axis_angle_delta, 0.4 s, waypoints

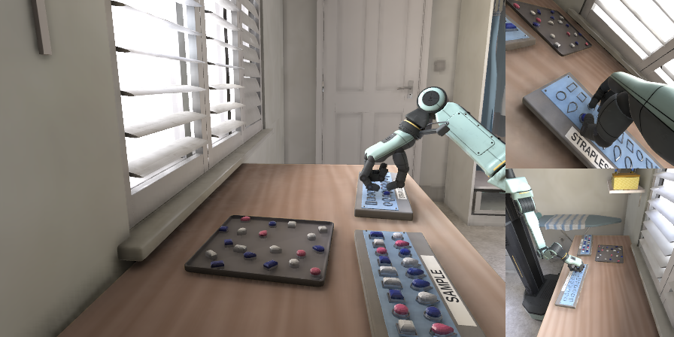R 507 -193 41, 0 0 -100, 97 25 0, 6, tips 22 39 128, 24 74 131, 8 52 89, -14 48 80. Base. Camera 534 831 333, 31 -93 -22, -95 -31 -3

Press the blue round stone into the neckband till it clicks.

position: 0.2 0.1 -3.0; rotation: -0.18 -0.62 0.76 0.1; gripper: 0.5; thumb: 0.0 0.0 0.0; index: 0.0 0.0 0.0; middle: 0.0 0.0 0.0; ring: 0.0 0.0 0.0
base: 0.0 0.0 0.0
